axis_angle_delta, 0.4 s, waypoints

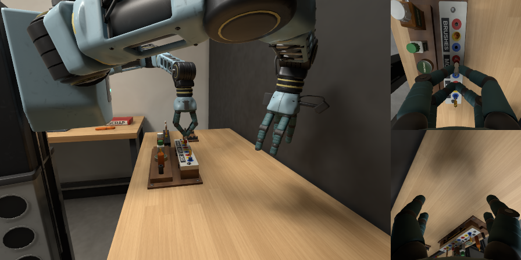R 507 -279 151, -6 13 -99, -91 -41 0, 110, tips 19 -63 131, 19 63 131, -19 63 131, -19 -63 131. L 376 26 124, 0 0 -100, 96 -27 0, 3, tips 19 11 131, 19 -9 131, -19 -6 130, -19 5 130. Base. Camera 105 -625 309, 42 87 -25, 90 -43 -1

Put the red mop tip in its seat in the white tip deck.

right position: 0.0 0.0 0.0; gripper: 11.0; thumb: 0.0 0.1 0.0; index: 0.0 0.0 0.0; middle: 0.0 0.0 0.0; ring: 0.0 -0.1 0.0
left position: -0.1 0.1 -0.9; gripper: 0.0; thumb: 0.0 -0.8 -0.3; index: 0.0 1.4 -0.6; middle: 0.0 1.1 -0.6; ring: 0.0 -1.0 -0.5
